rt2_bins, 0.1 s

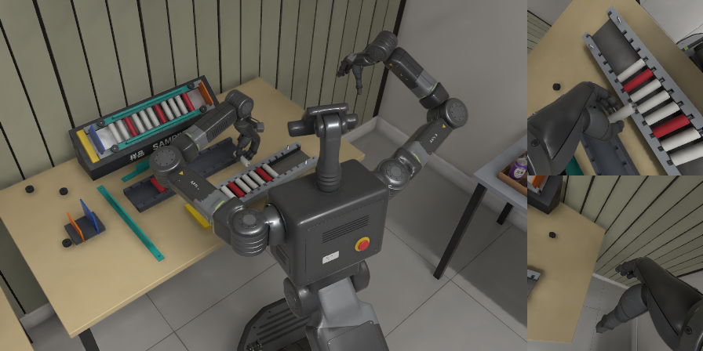R 473 -369 267, 0 0 -100, 100 0 0, 96, tips 15 -12 123, 21 106 124, 4 106 125, -13 107 122, -28 104 102. L 463 49 85, -10 46 -88, -19 86 48, 14, tips 15 -33 124, 24 -63 125, 6 -62 125, -10 -42 57, -22 -41 51. Base. Camera -657 584 1260, 61 -34 -71, -46 -89 3

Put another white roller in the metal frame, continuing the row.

0 128 128 128 128 128 128 0 128 128 128 128 128 128 128 128 128 128 128 128 128 128 128 121 111 126 134 129 128 255 128 128 128 128 128 128 128 128 128 128 128 128 128 128 128 128 128 128
